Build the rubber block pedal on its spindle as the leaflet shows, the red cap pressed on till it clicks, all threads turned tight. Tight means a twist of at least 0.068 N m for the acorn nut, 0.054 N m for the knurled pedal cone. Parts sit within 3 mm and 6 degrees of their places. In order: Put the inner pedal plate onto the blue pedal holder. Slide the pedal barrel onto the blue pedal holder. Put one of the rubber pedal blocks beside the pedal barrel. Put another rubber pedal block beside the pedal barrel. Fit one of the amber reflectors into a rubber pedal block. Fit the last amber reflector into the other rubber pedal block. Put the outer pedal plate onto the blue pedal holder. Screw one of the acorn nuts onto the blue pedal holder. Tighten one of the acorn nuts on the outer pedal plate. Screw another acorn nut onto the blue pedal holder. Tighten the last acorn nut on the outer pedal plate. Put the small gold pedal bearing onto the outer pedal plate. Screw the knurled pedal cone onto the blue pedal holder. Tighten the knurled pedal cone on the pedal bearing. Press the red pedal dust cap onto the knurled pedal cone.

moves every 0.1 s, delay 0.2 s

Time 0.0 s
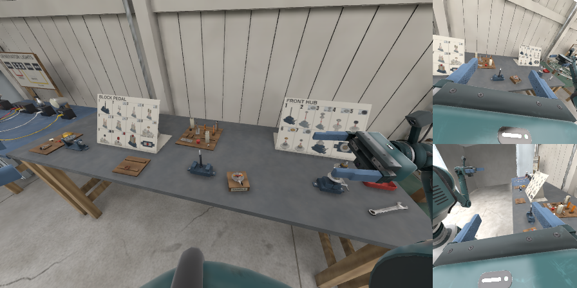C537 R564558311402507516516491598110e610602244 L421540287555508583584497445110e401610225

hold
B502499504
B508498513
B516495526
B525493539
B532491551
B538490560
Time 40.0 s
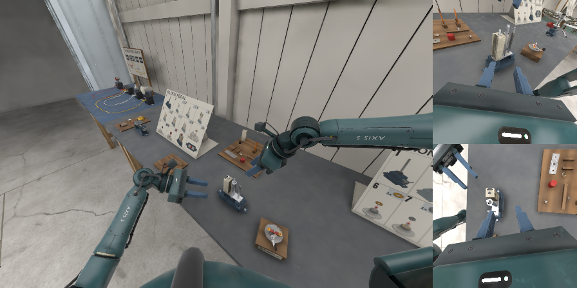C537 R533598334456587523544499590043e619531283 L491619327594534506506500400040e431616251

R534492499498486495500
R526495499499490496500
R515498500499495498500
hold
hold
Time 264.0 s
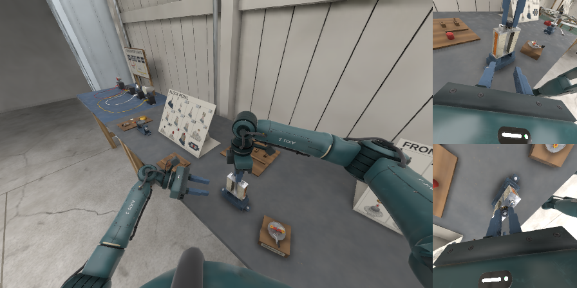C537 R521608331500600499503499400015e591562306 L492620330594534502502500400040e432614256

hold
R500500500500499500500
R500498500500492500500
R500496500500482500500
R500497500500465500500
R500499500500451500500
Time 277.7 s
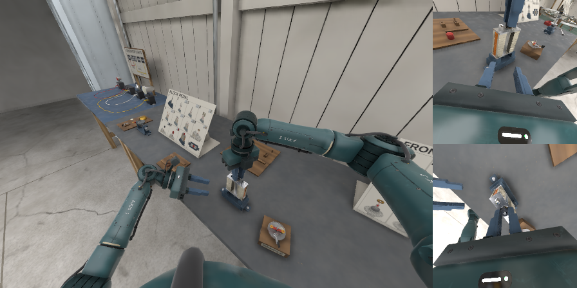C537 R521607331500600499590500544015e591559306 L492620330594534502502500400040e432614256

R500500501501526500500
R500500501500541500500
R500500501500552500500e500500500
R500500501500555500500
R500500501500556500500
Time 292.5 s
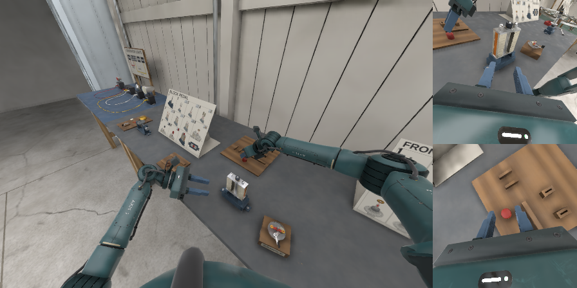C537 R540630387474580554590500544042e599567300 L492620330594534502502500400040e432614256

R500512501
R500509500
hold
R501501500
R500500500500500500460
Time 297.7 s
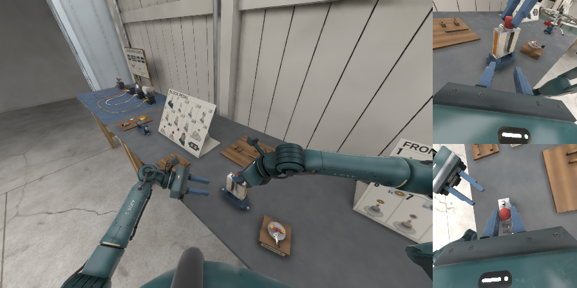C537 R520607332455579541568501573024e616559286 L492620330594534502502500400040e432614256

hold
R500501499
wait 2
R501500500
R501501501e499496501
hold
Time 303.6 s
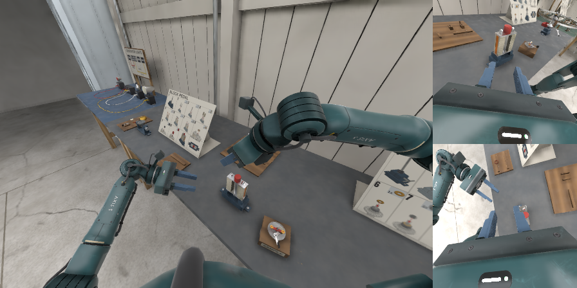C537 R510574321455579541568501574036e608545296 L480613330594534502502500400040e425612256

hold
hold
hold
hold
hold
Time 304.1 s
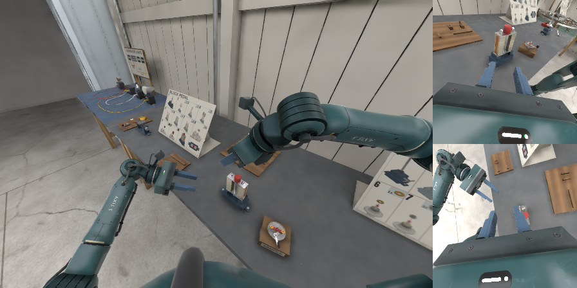C537 R510574321455579541568501574036e608545296 L481613330594534502502500400040e425612256

hold
hold
hold
hold
hold
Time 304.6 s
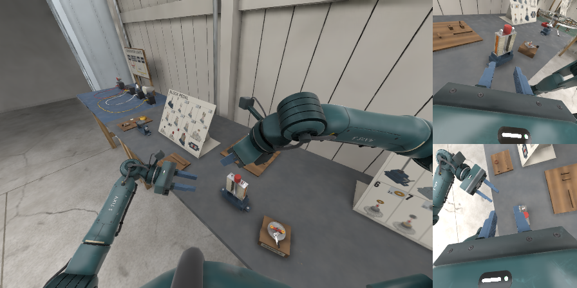C537 R510574321455579541568501574036e608545296 L481613330594534502502500400040e425612256

done
